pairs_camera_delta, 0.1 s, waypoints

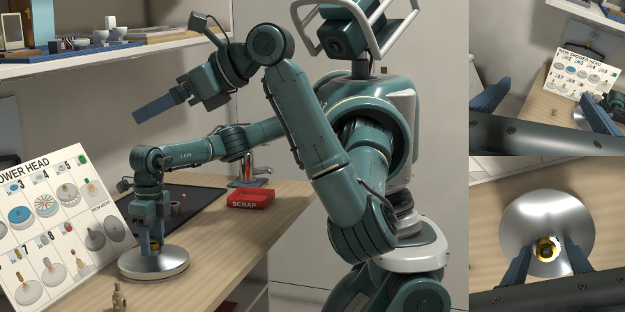R -190 209 1407, 3 97 25, 38 -24 89, 53. L -124 -78 956, -85 40 34, 24 -28 93, 110. Base. Camera 606, -4 -97 -25

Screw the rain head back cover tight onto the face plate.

R: position x=+0 y=+0 z=+0 rotation rx=-1.6 ry=-50.1 rz=-12.9 | base forward=+0 left=+0 turn_left=+0.0
